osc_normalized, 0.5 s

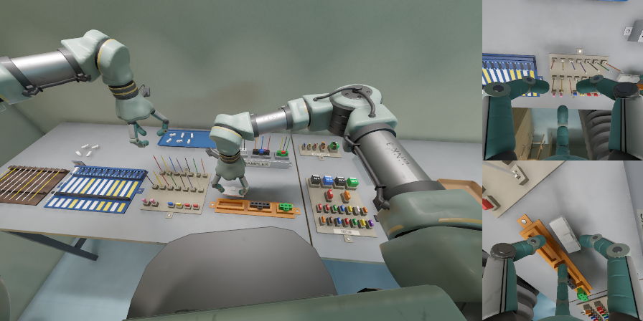R 433 -5 65, 0 -1 -100, 31 -95 1, 59, tips 0 -38 147, 32 19 147, -33 19 147. L 550 253 204, 0 -1 -100, 39 -92 0, 45, tips 0 31 133, 26 -15 133, -26 -15 133. Base. Camera 106 -5 562, 66 -6 -74, -9 -100 0

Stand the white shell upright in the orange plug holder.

[0.001, 0.001, -0.106, 0.011, 0.000, 0.000, 0.17, 0.000, 0.000, 0.000, 0.000, 0.000, 0.000, 0.000, 0.000, 0.000, 0.000, -0.003, 0.001, 0.000, 0.000, 0.000, 0.37, 0.000, 0.000, 0.000, 0.000, 0.000, 0.000, 0.000, 0.000, 0.000, 0.000, 0.000, 0.000]
